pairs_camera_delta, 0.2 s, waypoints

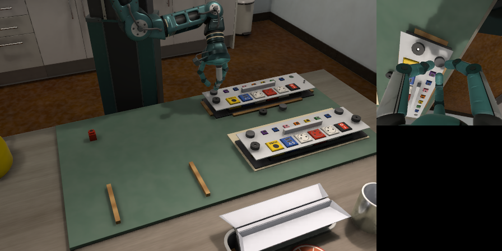R 94 -149 1214, 1 79 61, -21 -60 78, 25, tips 0 -20 150, 19 11 151, -17 10 151. Base. Camera 1457, -1 -79 -61

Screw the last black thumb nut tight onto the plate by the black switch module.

position x=+0 y=-18 z=-13 rotation rx=+0.0 ry=-0.1 rz=+0.1 grip=+13 thumb thumb_x=+0 thumb_y=-7 thumb_z=+1 index index_x=+5 index_y=+3 index_z=+1 middle middle_x=-6 middle_y=+4 middle_z=+1 | base forward=+0 left=+0 turn_left=+0.0
